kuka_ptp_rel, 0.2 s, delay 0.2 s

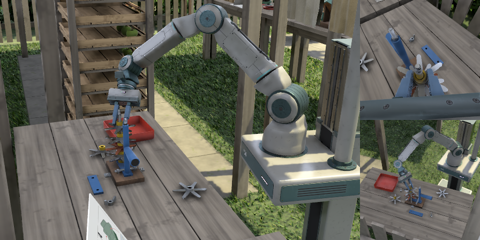R joints 43 44 16 86 37 65 60, 605 -165 180, 24 66 -71, 94 -35 0, 27. Torso joints 509. Camera 668 1321 791, -17 -91 -38, -98 18 1

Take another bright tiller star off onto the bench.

PTP_REL {A1 -0.30, A2 -2.50, A3 -0.20, A4 -2.07, A5 -0.12, A6 3.48, A7 2.92}
GRIP(16.6)
